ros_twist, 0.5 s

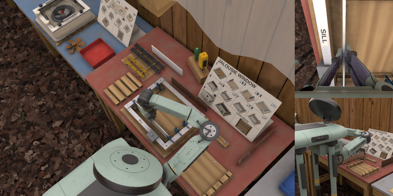R 453 321 67, 1 0 -100, 100 0 1, 4. Base. Camera 96 -362 1520, 25 47 -85, 77 -63 -12

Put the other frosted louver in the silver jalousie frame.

twist: {linear: {x: 0.000, y: 0.000, z: -0.001}, angular: {x: 0.00, y: 0.00, z: 0.00}}
gripper: {position: 0.024}
cmd_vel: {linear: {x: 0.000, y: 0.000}, angular: {z: 0.000}}
